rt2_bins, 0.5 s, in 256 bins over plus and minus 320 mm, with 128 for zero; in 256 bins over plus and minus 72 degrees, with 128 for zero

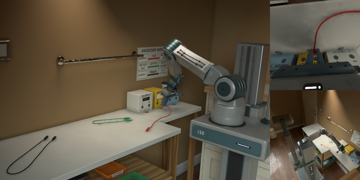R -247 -597 807, -1 -43 -90, 100 -2 -1, 11. Base. Camera 1317 569 1341, -72 -66 -22, -68 73 3

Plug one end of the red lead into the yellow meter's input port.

0 128 119 128 128 128 128 255 128 128 128
